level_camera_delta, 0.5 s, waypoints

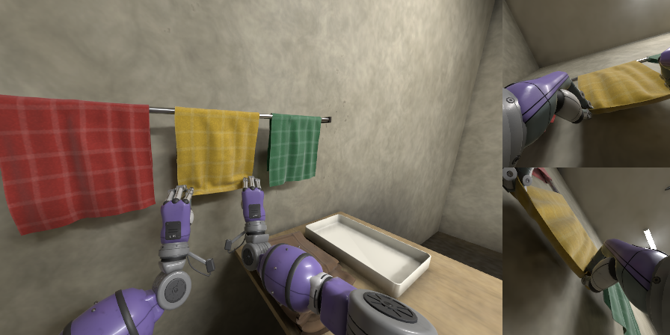R -18 165 549, -13 -34 93, 4 -94 -34, 0, tips 14 45 122, 18 55 125, 3 52 124, -13 49 122. L -178 162 452, -13 -34 93, -4 94 34, 0, tips 13 -41 124, 22 -47 125, 5 -50 125, -12 -47 122. Base. Head 0 12. Camera 465, 0 20 98, 100 0 0

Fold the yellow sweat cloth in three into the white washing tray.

R500500500t505521489i502482492m501494497r500500500 L500500501500500500500t506467484i497517492m500509495r500499500 B500500500
